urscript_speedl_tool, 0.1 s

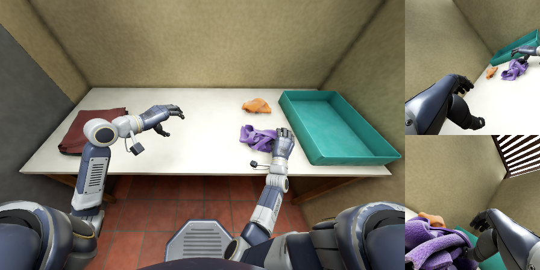R 367 540 416, 31 43 85, 15 -90 41, 51, tips 14 14 125, 21 80 125, 4 80 125, -13 81 121, -27 83 109. L -110 398 362, 38 85 36, -61 52 -59, 73, tips 15 -3 124, 21 -91 125, 5 -91 125, -13 -91 122, -27 -93 108. Base. Head 0 52. Camera 620, 0 79 62, 100 0 0

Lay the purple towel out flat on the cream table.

speedl(in_tool([-0.004, 0.032, -0.008, 0.00, 0.00, 0.00]), a=5) # right
rq_move(119) # right
set_thumb([0.000, 0.000, 0.000]) # right
set_index([0.000, 0.000, 0.000]) # right
set_middle([0.000, 0.000, 0.000]) # right
set_ring([0.000, 0.000, 0.000]) # right
set_little([0.000, 0.000, 0.000]) # right
speedl(in_tool([0.000, 0.000, 0.000, 0.00, 0.00, 0.00]), a=5) # left
rq_move(60) # left
set_thumb([0.000, 0.000, 0.000]) # left
set_index([0.000, 0.000, 0.000]) # left
set_middle([0.000, 0.000, 0.000]) # left
set_ring([0.000, 0.000, 0.000]) # left
set_little([0.000, 0.000, 0.000]) # left
set_base([0.000, 0.000, 0.00])
set_head([0.00, 0.00])
